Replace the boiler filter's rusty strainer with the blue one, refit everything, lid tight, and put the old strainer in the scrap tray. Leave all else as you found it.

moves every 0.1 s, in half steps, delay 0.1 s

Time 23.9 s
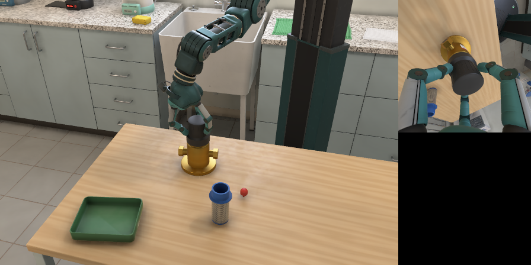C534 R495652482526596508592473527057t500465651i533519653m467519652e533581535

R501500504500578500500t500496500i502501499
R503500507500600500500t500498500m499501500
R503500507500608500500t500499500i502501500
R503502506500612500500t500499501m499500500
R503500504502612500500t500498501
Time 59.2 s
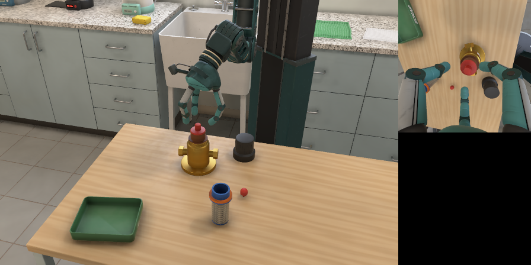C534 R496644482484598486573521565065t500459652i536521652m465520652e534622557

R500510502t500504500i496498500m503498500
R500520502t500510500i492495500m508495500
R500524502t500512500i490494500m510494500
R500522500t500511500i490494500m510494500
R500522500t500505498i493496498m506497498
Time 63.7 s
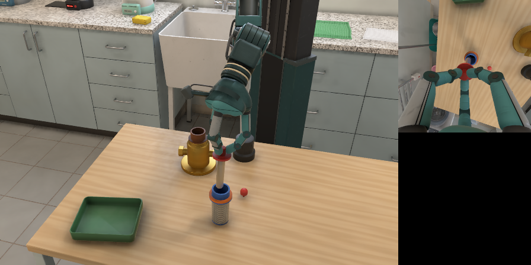C534 R510630424489598483554520582011t500486650i511507650m488507650e531601509

R497556505t500525484i470483475m531482474
R498568502t500526483i469482474m531482473
R500572502i469482473m532481473
R502568502500500500500t500527482i468481472m533481471
R502554500t500528481i467481471m533481470
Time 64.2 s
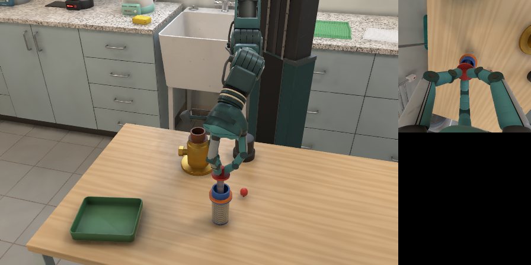C534 R510646425491598485555518582011t500486650i511507650m488507650e531603513

R502540500i467481470m534480470
R500528500t500529480i466480469m535480468
R500518502t500529479i465480468m535480467
Rt500530479i465480467m536479466
R500502502t500531478i464479466m536479465
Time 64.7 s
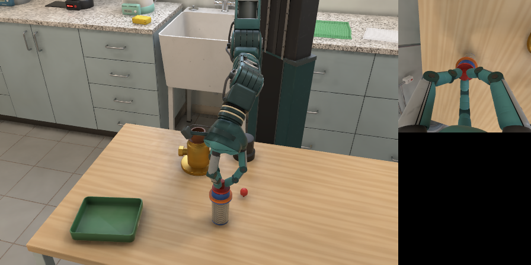C534 R510655425492598484555518582011t500486650i511506650m488507650e531604514

Rt500531477i464479465m537479464
Rt500532477i463479464m538478463
R500504500t500521488i475486481m526485481
Rt500504499i495497498m505497498
Rt500499500i501500500m499500500
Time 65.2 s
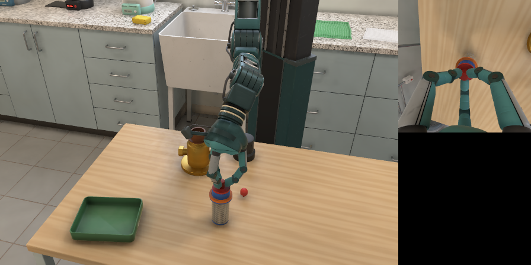C534 R510655425492598484555518582011t500485650i511507650m488507650e531604514

Rt500499500
Rt500499499i501501500m499501500
Rt500499499i502501500m498501500
Rt500492500i509505501m492504501
Rt500483501i515509501m486508501
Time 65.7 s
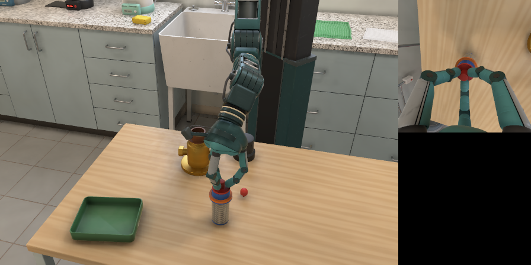C534 R510655425492598485555518582018t500482651i514508651m485509651e531604514

Rt500481501i517510501m484509501
Rt500488501i514508501m487508501
Ri507504501m493504501
hold
hold
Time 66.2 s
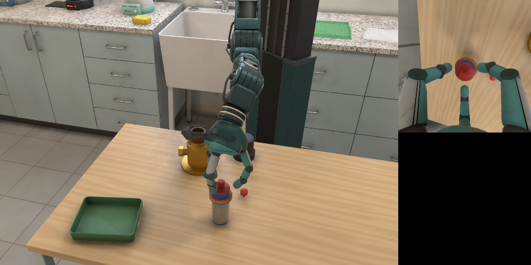C534 R510655425492598484555518582058t500463652i532519652m468519652e531604514

R500498500
R500490500
R498474500
R498460509
R493456528502504500500
R486464554502508500500
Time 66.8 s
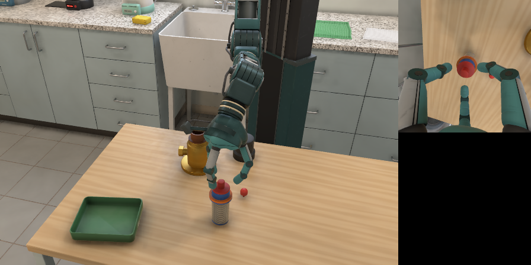C534 R510652425492598484555518582058t500463652i533519652m468519653e531604514

R478478579504510497500
R475490596504512497500
R475494603504514499500
R475496603504514499500
R472498601506514497500
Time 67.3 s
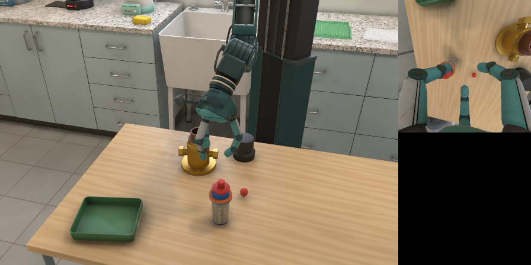C534 R505645446491599487563516576058t500463652i533519652m468519653e530613528

R472498601506514497500
R473496603506514499500
R475498596506514499500
R479508583504510499500
R483518562504508499500
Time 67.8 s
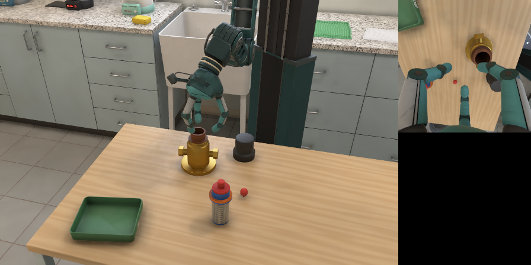C534 R498644473492599491572512568058t500463652i533519652m468519653e531620546

R490526532
R496524511
R500514502
hold
hold
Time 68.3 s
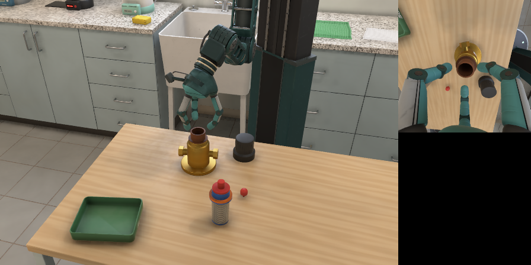C534 R495649482492599493575510566058t500463652i533519652m468519653e532622554

R500500500
R500504500
R500516500
R500526500
R500530500
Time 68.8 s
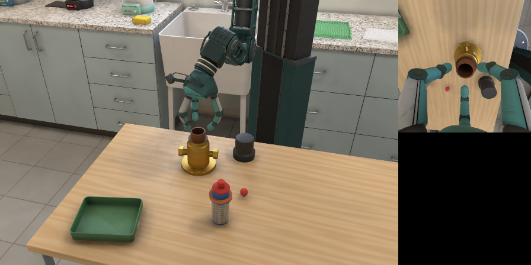C534 R496650482492599493575510566058t500463652i533519652m468519653e532622555

R500530500
R500526500
R500520500
R500510500
hold
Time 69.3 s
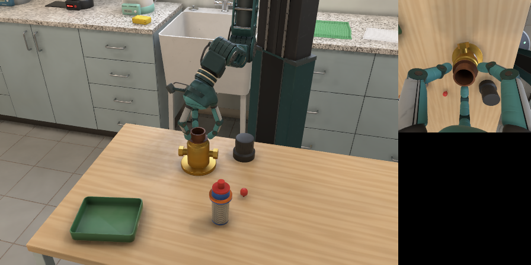C534 R496657482492599493575510566058t500463652i533519652m468519653e533622557

hold
Rt500504500i496498500m504498500
Rt500510500i491495500m509495500
Rt500503500i496497499m505497499
Rt500516495i480488492m520488492
Rt500503500i498499500m502499500
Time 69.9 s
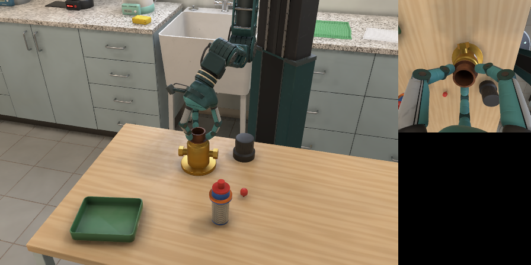C534 R496658482492599493574510566045t500470652i527515652m474515653e533622557

Rt500502500i498499500m503498500
Rt500518493i478487489m523487488
Rt500533481i460477471m540477470
R500494500t500540474i455474460m546474459
R498474500t500538476i456475462m544474461
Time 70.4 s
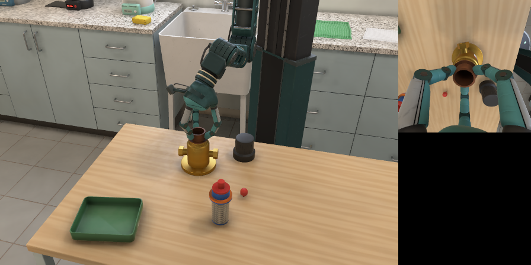C534 R496658482492599493575510566037t500473651i523513651m477513651e533622557

R498452500t500538475i456475461
R500436500498500500500t500538476
R500432500
R500422500
R500424500
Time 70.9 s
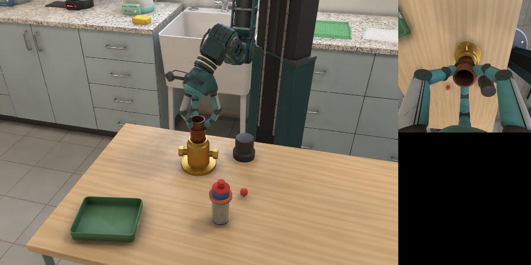C534 R496646482493600493575510566036t500473651i523513651m478513651e532622554

R500428500
R495436497
R490448488500502500500
R474468472
R454478450502504498500
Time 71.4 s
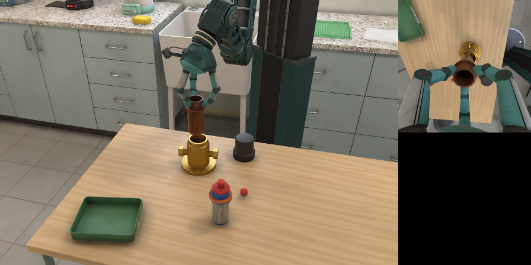C534 R494630481492599492575511565036t500473651i523513651m478513651e528619543

R436478431504506497500
R428474422
R426474420500504500500
R426474422500506500500
R428472422500506498500
